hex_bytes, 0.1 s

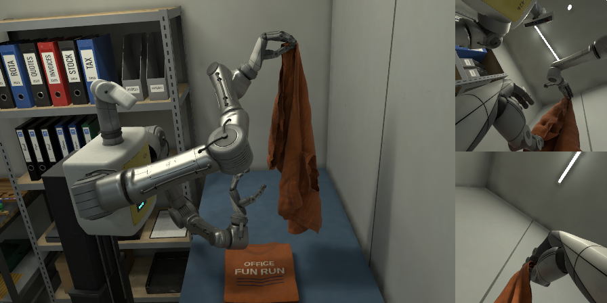R 192 167 1240, 100 -8 3, -8 -100 0, 0, tips 17 41 135, 25 54 136, 6 53 136, -11 52 132. L 53 637 1206, 74 -64 19, 65 64 -40, 66, tips 12 -10 134, 25 -92 136, 6 -93 135, -11 -93 131. Base. Camera 1077, -3 40 92, 100 7 0

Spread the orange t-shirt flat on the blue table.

800800800800800800FFF8008008008008008008008008008008008007F98048098008008005777FF8218018007E78008007ED8008007F3800800800800
